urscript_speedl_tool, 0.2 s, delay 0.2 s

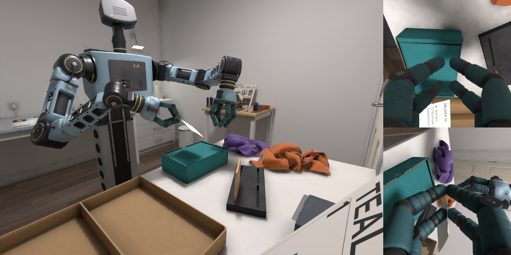R -64 138 678, 79 42 44, 37 -91 21, 0, tips 19 -7 130, 19 6 130, -19 7 131, -19 -7 130. L 113 168 701, -16 97 -16, 70 0 -71, 5, tips 18 10 131, 19 -11 131, -19 -11 131, -19 10 131. Base. Camera 331, 0 25 97, 100 1 0

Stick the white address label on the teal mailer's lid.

speedl(in_tool([-0.024, -0.081, 0.066, 0.01, -0.09, 0.02]), a=5) # right
rq_move(255) # right
set_thumb([0.000, 0.000, 0.000]) # right
set_index([0.000, 0.000, 0.000]) # right
set_middle([0.000, 0.000, 0.000]) # right
set_ring([0.000, 0.000, 0.000]) # right
speedl(in_tool([-0.040, 0.006, 0.035, 0.00, 0.07, 0.02]), a=5) # left
rq_move(243) # left
set_thumb([0.000, 0.000, 0.000]) # left
set_index([0.000, 0.000, 0.000]) # left
set_middle([0.000, 0.000, 0.000]) # left
set_ring([0.000, 0.000, 0.000]) # left
set_base([0.000, 0.000, 0.00])
